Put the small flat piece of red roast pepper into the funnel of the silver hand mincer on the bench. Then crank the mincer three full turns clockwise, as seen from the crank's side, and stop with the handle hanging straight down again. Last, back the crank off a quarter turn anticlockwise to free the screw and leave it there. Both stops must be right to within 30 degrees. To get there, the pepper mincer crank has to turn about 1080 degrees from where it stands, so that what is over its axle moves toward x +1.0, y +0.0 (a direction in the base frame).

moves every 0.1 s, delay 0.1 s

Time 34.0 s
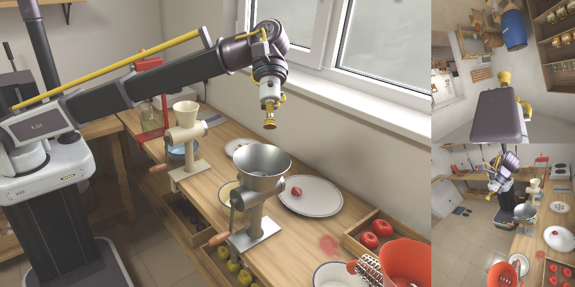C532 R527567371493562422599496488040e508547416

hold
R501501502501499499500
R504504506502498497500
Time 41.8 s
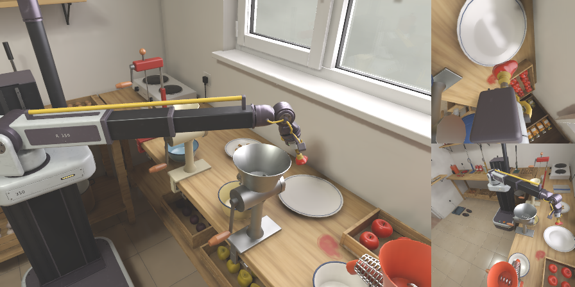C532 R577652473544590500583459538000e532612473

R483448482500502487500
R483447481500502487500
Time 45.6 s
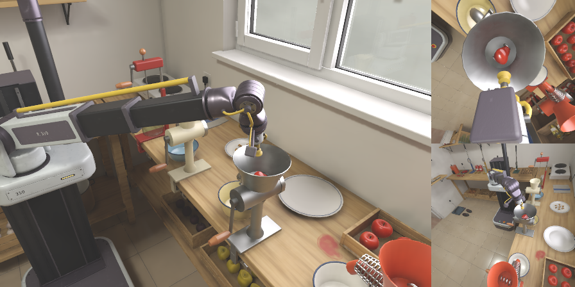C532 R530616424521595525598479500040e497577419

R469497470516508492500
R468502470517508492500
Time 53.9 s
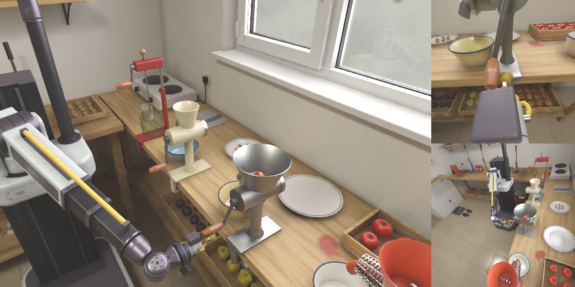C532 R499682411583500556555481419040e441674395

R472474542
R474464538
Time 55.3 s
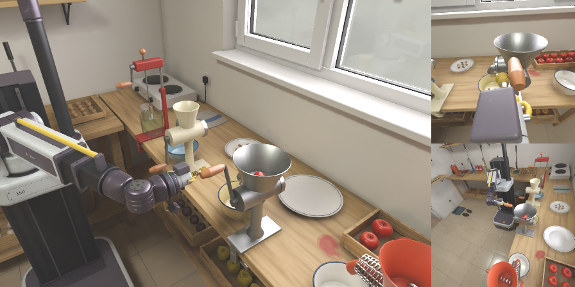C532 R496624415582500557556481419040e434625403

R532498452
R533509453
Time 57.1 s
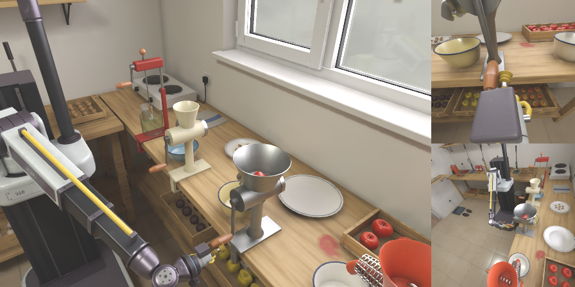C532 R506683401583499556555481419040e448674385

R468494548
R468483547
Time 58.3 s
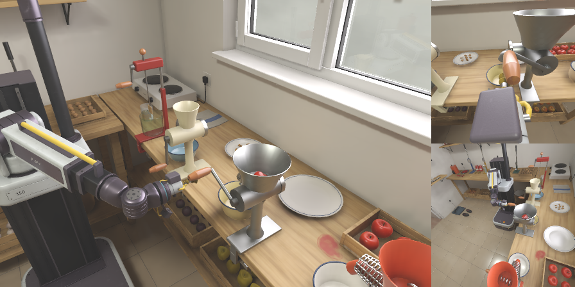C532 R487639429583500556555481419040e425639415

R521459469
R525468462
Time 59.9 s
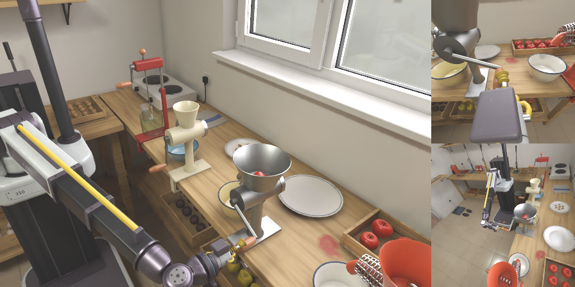C532 R519660381583499556555481419040e460653368

R483549526
R479543531
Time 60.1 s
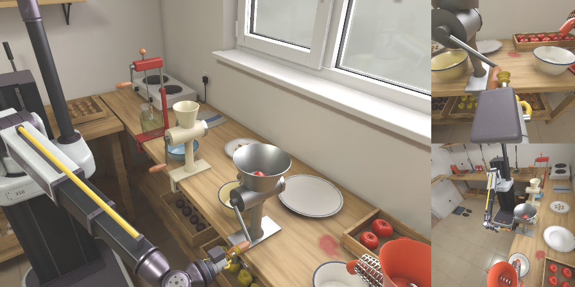C532 R516670385583499556555481419040e458663371

R477530534
R477521534
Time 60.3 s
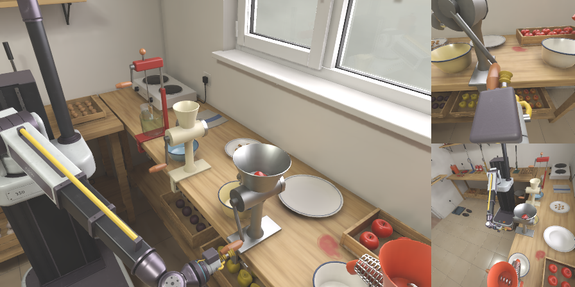C532 R512678391583499556555481419040e454670377

R481512529
R485507523
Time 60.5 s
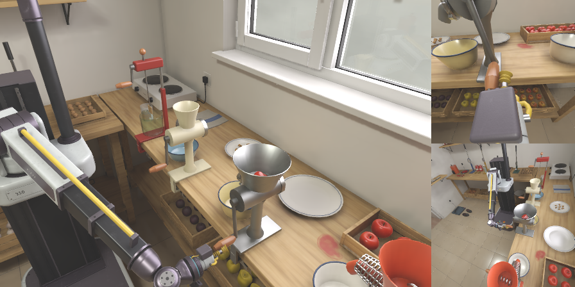C532 R508681397583499556555481419040e450673383

R492503513
R496501506
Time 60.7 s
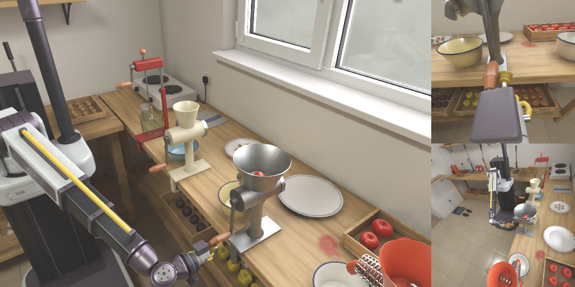C532 R505682401583500556555481419040e447674387

hold
hold
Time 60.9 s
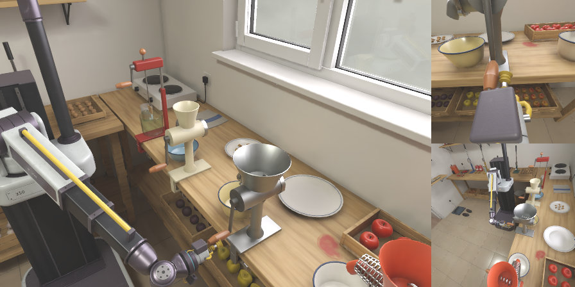C532 R505682402583500556555481419040e446674388

hold
R500500500
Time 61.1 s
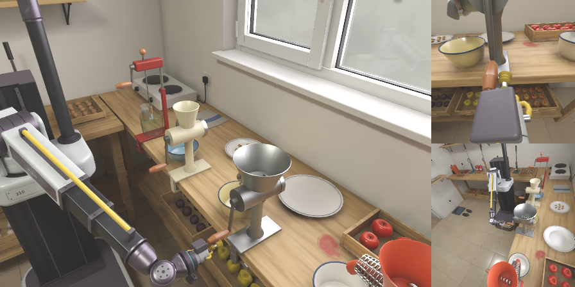C532 R505682402583500556555481419040e446674388

hold
R502503497
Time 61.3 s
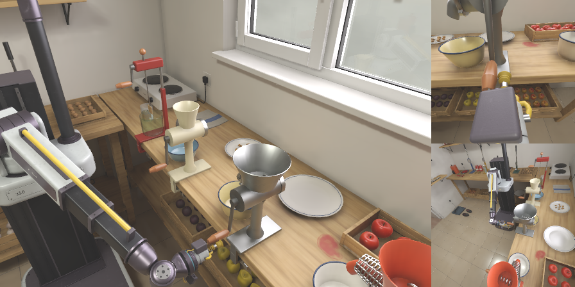C532 R505682402583500556555481419040e446674388

R505507492
R505516493
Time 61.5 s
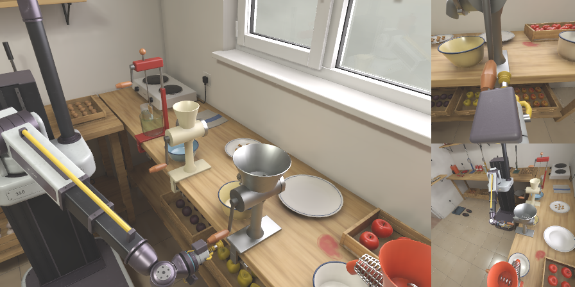C532 R506683401583500556555481419040e446675388

R500526500
R491526513
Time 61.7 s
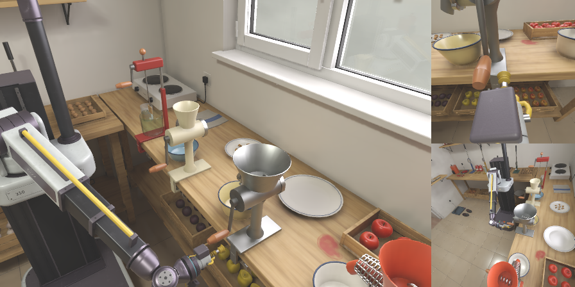C532 R506687400583500556555481419040e448677386

R482516526
R478502532
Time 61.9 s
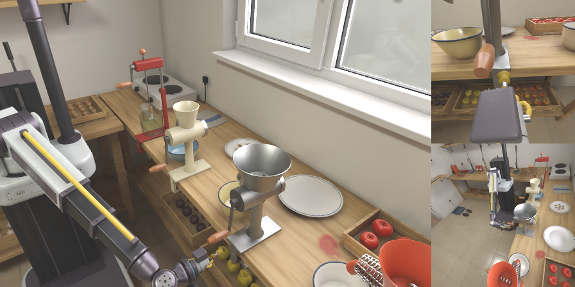C532 R504692403583500556555481419040e446682388

R479489531
R485479522
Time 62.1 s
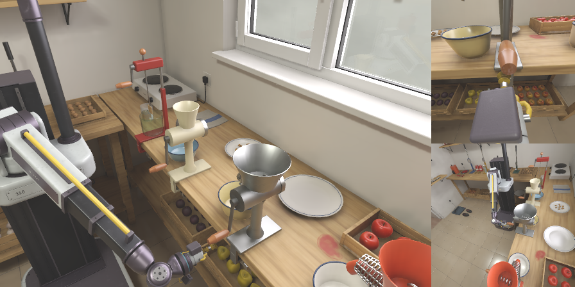C532 R499692410583500556555481419040e442683394

R492472512
R501477498
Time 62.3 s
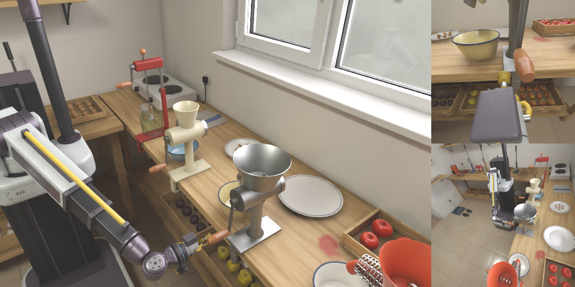C532 R497687414583500556555481419040e438679399

R510489485
R518498474
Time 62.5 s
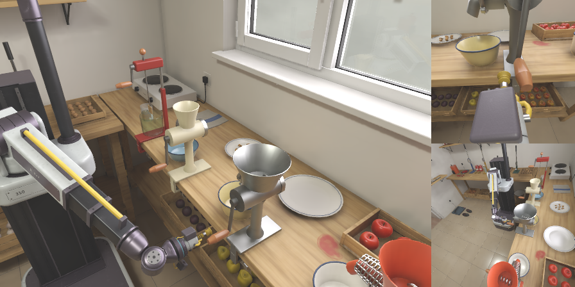C532 R497683413583500556555481419040e437674399

R522500468
R523497466
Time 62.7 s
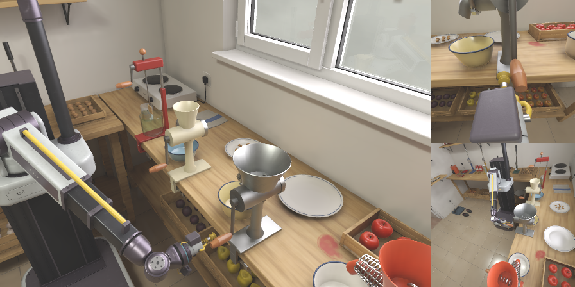C532 R501683407583500556555481419040e441674395

R523493466
R523486467
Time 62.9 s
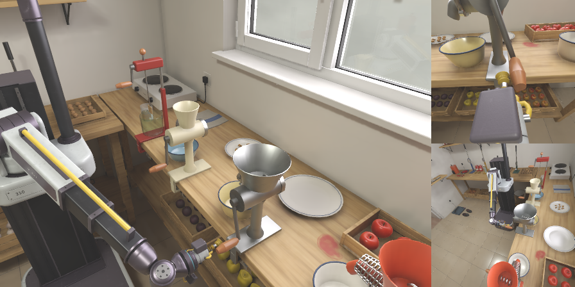C532 R506682400583500556555481419040e446674388

R521480469
R519475472
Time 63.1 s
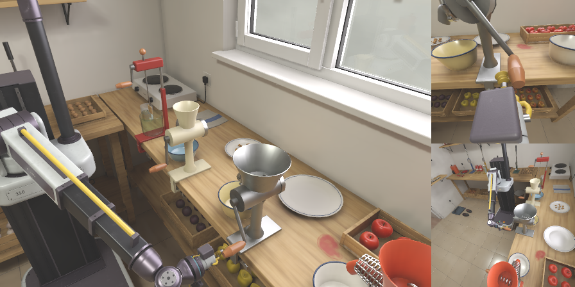C532 R511678393583500556555481419040e451672382

R517470475
R514468479
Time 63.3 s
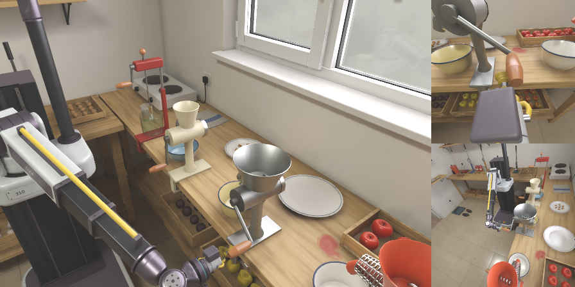C532 R515673388582500557555480419040e455668376

R511467483
R507472489
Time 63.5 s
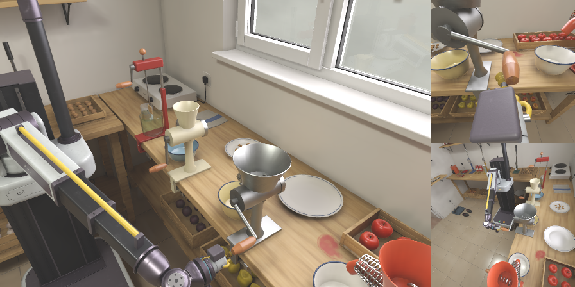C532 R517666384583500556555481419040e458662372

R504479493
R502488497
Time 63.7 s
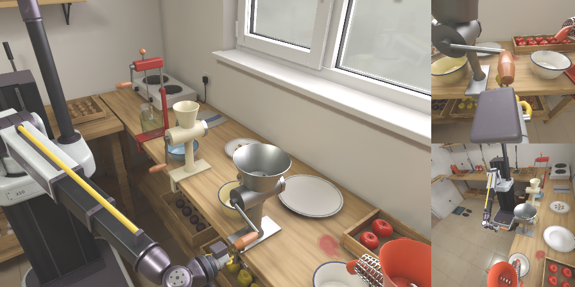C532 R519661382583500556555481419040e459657370

R501495499
hold
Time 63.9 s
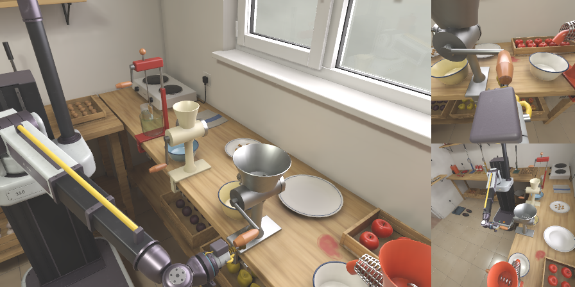C532 R519659381583500556555481419040e460654369

hold
R499500499
R493501496
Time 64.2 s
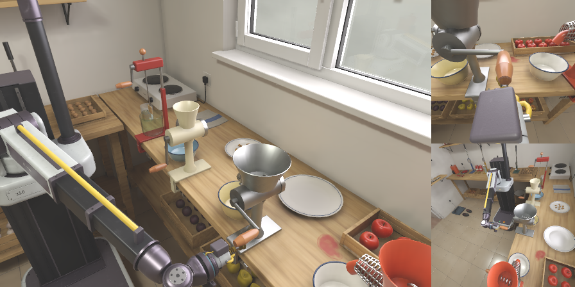C532 R519659381583500556555481419040e460654369

R485502491
R475504486500501501500
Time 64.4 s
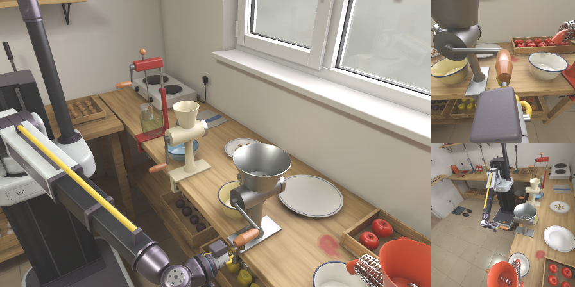C532 R517659380583500556555481419040e459654368

R468505481499503502500
R466503480496507506500
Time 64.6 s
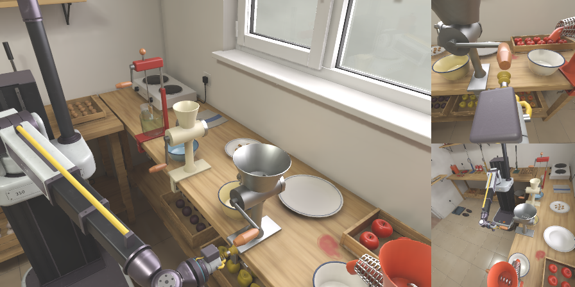C532 R512660377583501555554481418040e455655366

R468502480494511509500
R471500481493514510500
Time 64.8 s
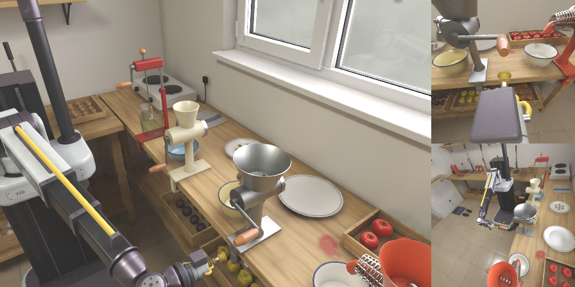C532 R505660372586507550551481416040e447654365

R473500481493515510500
R474499482493514511500
